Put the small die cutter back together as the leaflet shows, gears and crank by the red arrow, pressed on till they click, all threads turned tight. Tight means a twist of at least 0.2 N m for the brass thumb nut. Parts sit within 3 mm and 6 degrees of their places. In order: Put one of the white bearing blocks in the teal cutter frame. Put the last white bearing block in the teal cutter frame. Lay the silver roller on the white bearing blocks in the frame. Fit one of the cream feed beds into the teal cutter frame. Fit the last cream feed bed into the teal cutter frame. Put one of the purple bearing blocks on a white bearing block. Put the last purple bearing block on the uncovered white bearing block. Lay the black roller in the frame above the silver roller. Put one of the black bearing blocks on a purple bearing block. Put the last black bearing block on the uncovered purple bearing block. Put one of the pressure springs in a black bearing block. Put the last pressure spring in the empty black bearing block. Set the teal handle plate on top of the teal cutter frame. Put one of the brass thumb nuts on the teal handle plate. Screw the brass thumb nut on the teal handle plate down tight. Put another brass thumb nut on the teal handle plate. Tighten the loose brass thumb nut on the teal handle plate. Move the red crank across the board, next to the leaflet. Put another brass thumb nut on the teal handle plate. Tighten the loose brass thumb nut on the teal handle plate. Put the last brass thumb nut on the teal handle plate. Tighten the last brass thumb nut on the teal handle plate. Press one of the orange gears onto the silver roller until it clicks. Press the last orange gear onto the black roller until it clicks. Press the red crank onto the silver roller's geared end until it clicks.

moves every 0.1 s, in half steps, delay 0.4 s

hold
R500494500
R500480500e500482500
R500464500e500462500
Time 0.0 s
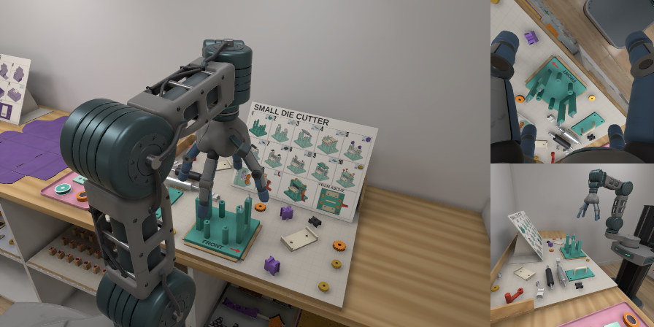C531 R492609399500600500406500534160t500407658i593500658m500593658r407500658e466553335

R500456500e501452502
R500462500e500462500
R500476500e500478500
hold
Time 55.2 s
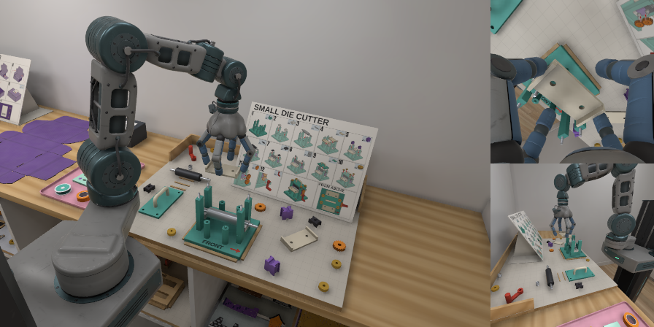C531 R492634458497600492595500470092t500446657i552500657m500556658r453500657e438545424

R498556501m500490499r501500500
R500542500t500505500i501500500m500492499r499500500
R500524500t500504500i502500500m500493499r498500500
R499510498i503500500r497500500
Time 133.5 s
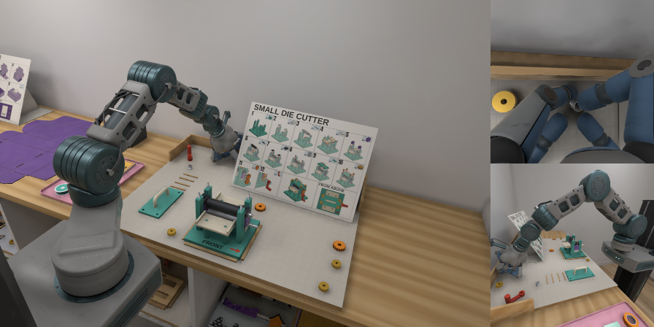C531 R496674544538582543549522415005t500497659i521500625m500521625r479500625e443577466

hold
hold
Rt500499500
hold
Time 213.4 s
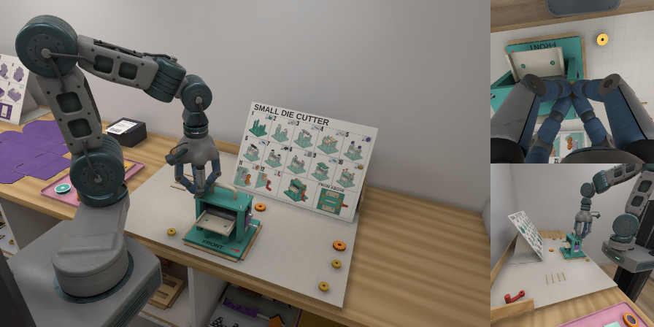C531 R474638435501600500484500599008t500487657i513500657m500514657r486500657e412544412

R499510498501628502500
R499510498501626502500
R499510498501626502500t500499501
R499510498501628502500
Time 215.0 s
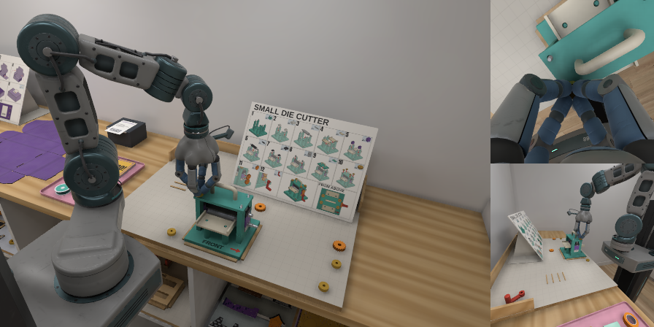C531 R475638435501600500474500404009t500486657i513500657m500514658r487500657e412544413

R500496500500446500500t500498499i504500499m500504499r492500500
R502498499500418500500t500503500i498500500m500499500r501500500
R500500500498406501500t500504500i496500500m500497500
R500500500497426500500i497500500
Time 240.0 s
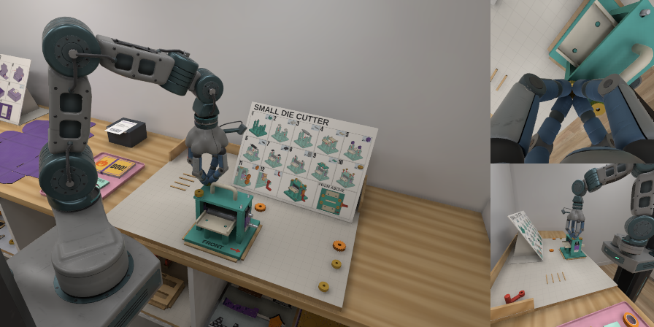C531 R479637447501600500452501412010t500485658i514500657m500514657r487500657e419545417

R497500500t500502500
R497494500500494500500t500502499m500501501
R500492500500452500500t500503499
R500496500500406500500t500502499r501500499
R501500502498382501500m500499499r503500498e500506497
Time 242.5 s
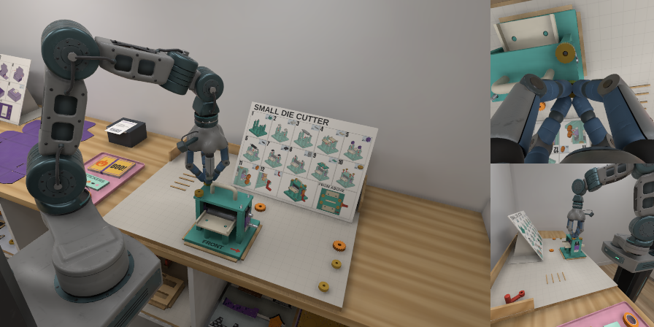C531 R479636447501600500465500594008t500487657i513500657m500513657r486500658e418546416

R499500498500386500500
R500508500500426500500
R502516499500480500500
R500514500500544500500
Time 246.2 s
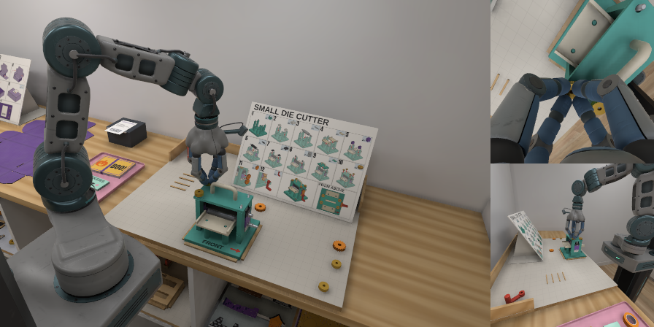C531 R479637447501600500450501414011t500484659i513500658m500514657r486500657e419545417

R502500499500378500500t500499501
R500500500500376500500i499500499
R500500500500376500500e500506497
R500500500498376501500
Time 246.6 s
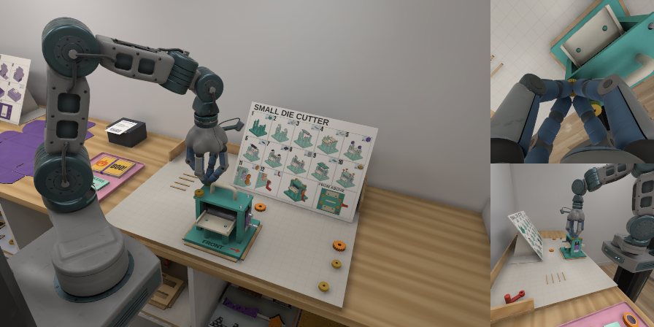C531 R479636447501600500481500402008t500487657i515500658m500514657r486500658e419545417

R500500500498376501500
R501500502500376500500
R500502500500376500500
R499500498499376498500
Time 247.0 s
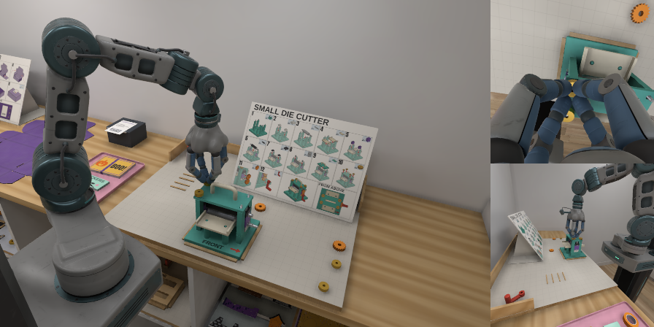C531 R479636447500600500564500423008t500486658i514500657m500513657r486500658e419546416

R500500500499376498500
R501500502498376501500
R500500500498376501500e502508499
R502500499500376500500
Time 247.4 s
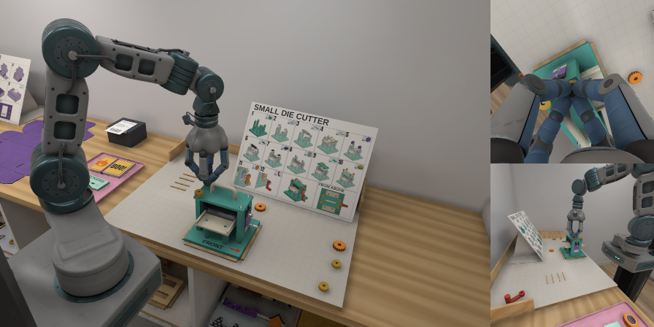C531 R479636447500600500600500502008t500486658i514500657m500513657r486500658e419546416

R499500498500376500500
R500500500499376498500
R501502502497376500500
R498500501498376501500
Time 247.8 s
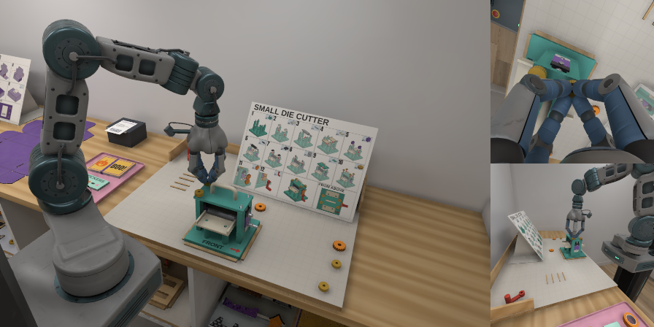C531 R479636447500600500561500580008t500486658i514500657m500513657r486500658e419546416

R500500500500376500500
R500500500500376500500
R500500500499376498500e499506496
R500500500499376498500
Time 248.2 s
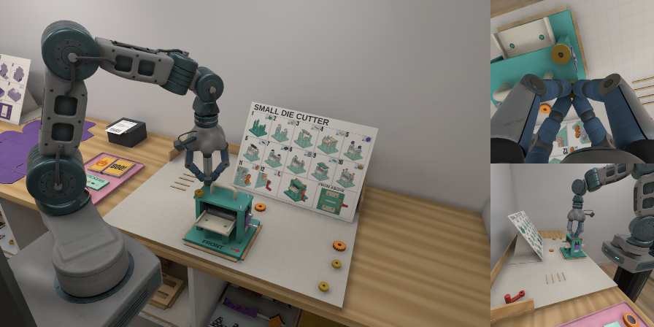C531 R479636447500600500476500597008t500486658i514500657m500513657r486500658e418547416

R499500498500376500500
R502504499500404500500
R503514500500452500500
R500516500500514500500
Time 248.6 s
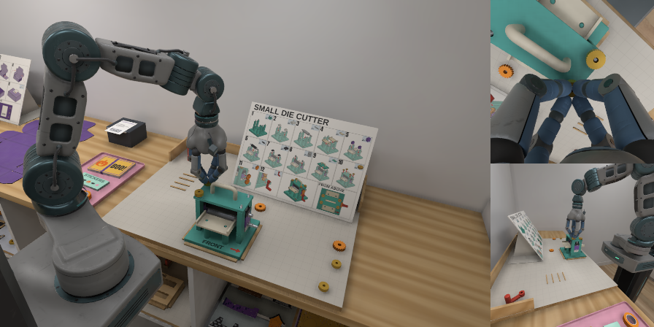C531 R479636447500600500409500542008t500486658i514500657m500513657r486500658e419547416

R500512500500572500500
R500512500500610500500m500501500
R500512500500626500500
R500512500500628503500
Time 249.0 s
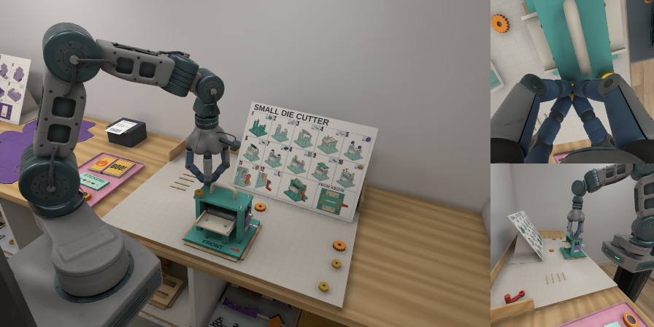C531 R479637447500600500401500489008t500486657i514500657m500513657r486500658e419548416

R500512500500628503500e506506501
R499512498500626503500
R499512498500626500500
R499512498501626502500m500500501
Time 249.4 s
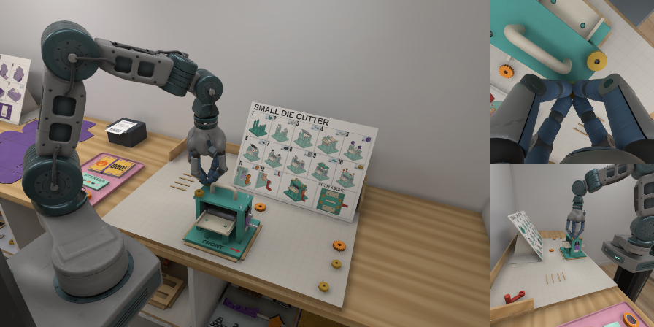C531 R479637447501600500421501561008t500487657i514500657m500514657r486500657e419547416

R499512498501626502500i500500501
R499512498501628502500t500498501
R499512498500628503500
R499512498501626502500
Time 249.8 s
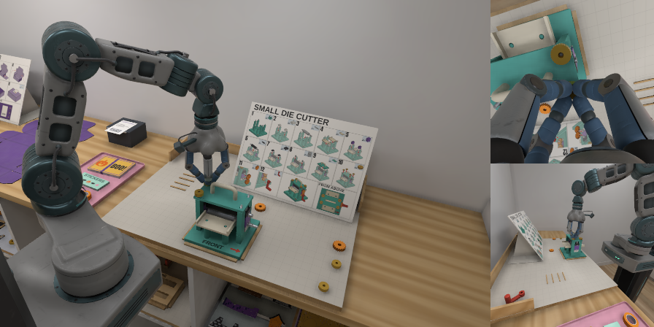C531 R479637447501600500498500600008t500487657i514500657m500514657r486500657e419547416

R499512498501626502500
R499512498501626502500
R499512498500628503500t500498501
R499512498500628503500
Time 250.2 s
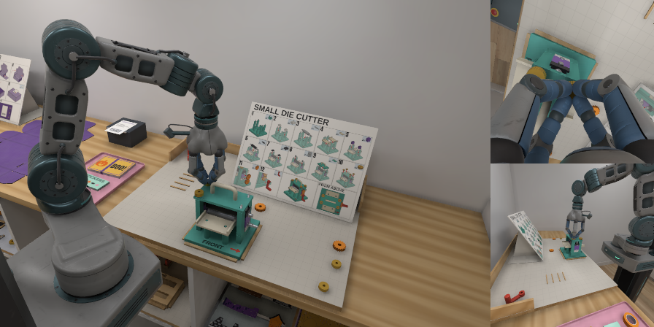C531 R479637447501600500577499564008t500487657i514500658m500514658r486500657e419546416

R499512498501626502500m500501500
R499512498500626500500e502506499
R499512498500626500500t500497501
R499512498501628502500
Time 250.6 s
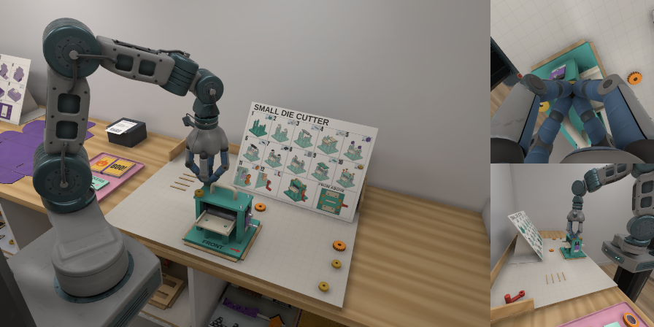C531 R479637447501600500598499480008t500487657i514500658m500514658r486500657e419546417

R499512498501628502500i500500499
R499512498500626503500
R497512500498626501500t500499501
R497512500498600501500t500500501m500501501r499500501
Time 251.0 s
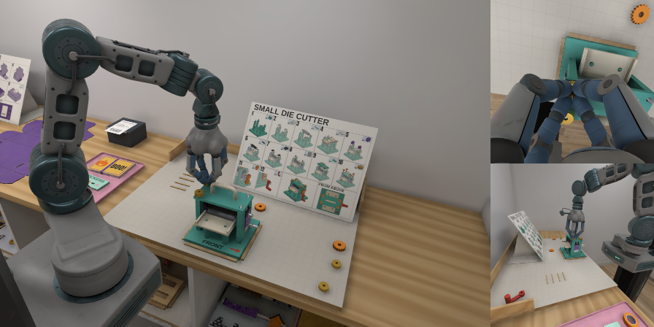C531 R479637447501600500547500411008t500487657i514500658m500514657r487500657e419546417

R497512500500552500500i500500501
hold
Rr499500502
R500512500498502501500t500501500
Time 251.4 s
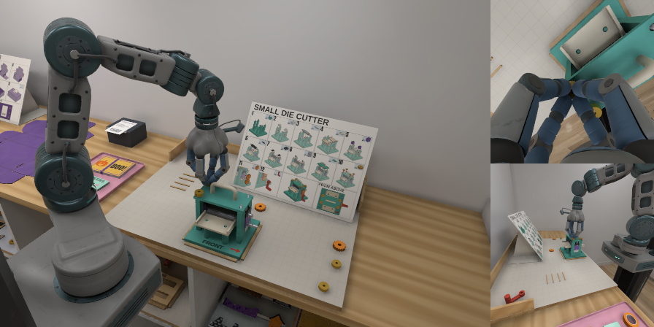C531 R479637447501600500461500408010t500485658i514500657m500513657r487500657e419546417

Rm500502501
R499512498t500501499
R499504498
R499496498500494500500r498500501
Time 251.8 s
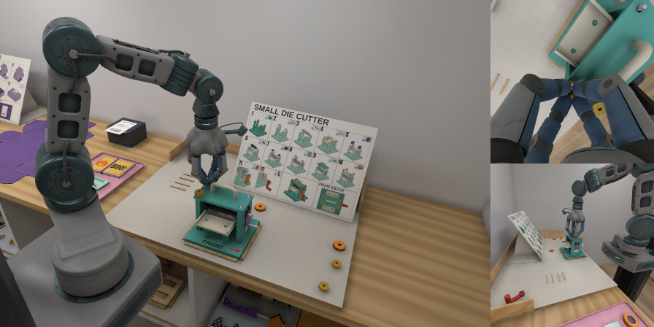C531 R479637447501600500450501413009t500485658i514500657m500513657r487500657e419545417

R500494500500452500500
R500496500498406501500m500499500
R500500500498382501500r500500499
R500500500500376500500r501500499
R500500500500376500500e498506497
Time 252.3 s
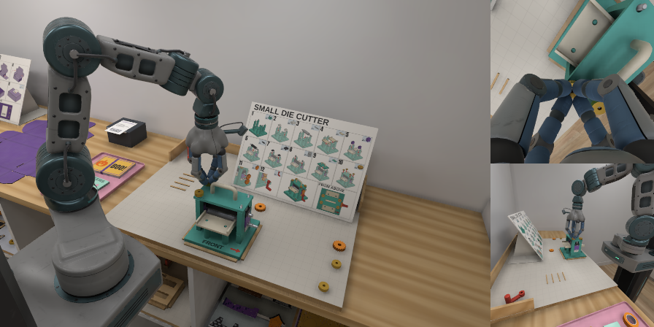C531 R479637447501600500451500413010t500486658i514500658m500515658r487500658e419545417

R500500500500376500500
R500500500500376500500
R500500500500376500500
R500502500497376500500
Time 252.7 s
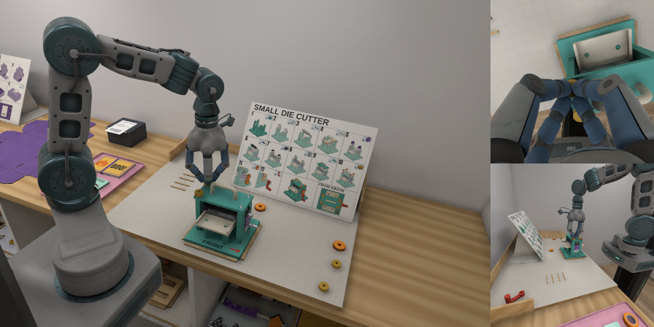C531 R479636447500600500525500403009t500486657i514500658m500514658r486500658e419545417

R500500500497376500500
R500500500500376500500
R500500500500376500500
R500500500500376500500e500506497
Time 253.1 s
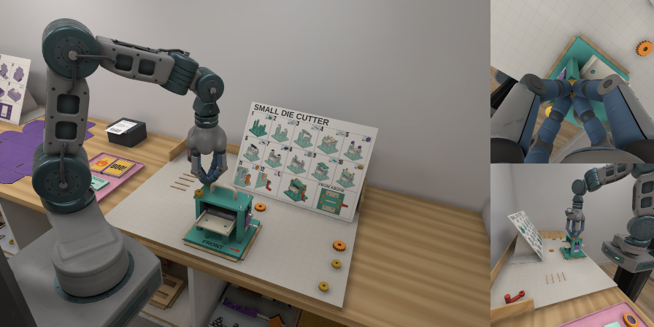C531 R479636447500600500591500459009t500486657i514500658m500514658r486500658e419546416

R501500502498376501500
R500502500498376501500
R500500500499378498500
R500500500499378498500
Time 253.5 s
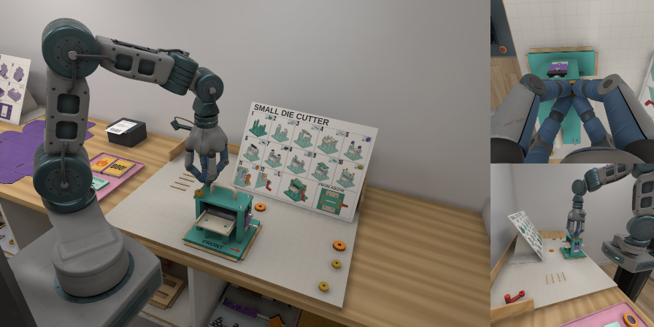C531 R479636447501600500589499546009t500486657i514500658m500514658r486500658e419546416

R499500498500376500500
R500500500498376501500
R502500499499376498500e499506496
R500500500499376498500
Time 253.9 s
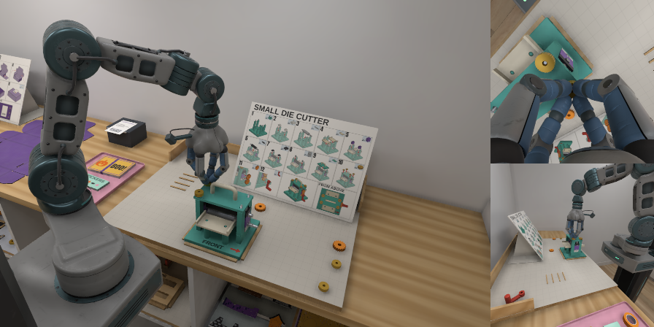C531 R479636447500600500520500598009t500486657i514500658m500514658r486500658e419546416

R499500498500376500500
R501500502500376500500
R500502500500384500500
R499510498499426498500
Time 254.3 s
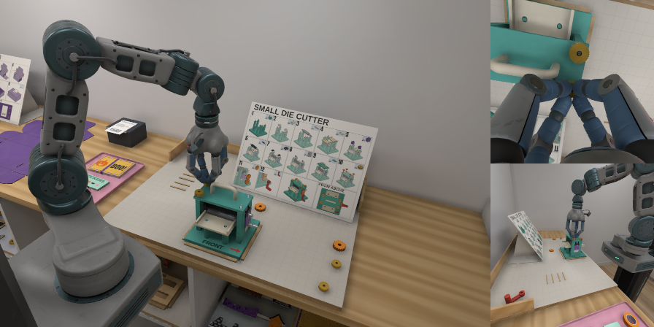C531 R479636447500600500436500577009t500486657i514500658m500514658r486500658e419547416

R500518500499480498500
R501514502500544500500
R500514500500596500500m500500499
R500514500501622502500i500500499
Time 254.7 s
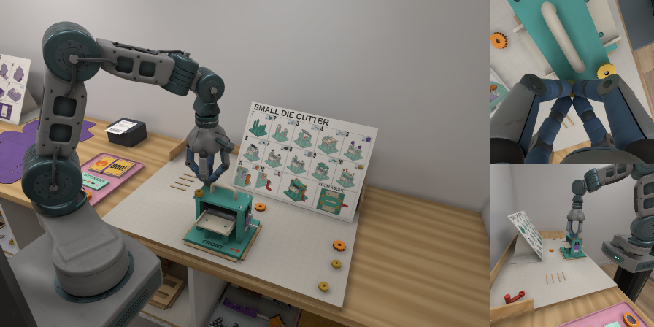C531 R479636447500600500400500500009t500486657i514500658m500514658r486500658e419547416

R500512500501626502500e506506501
R502512499500626503500e506506501
R499512498500628503500t500499501
R499512498500628503500r499500501
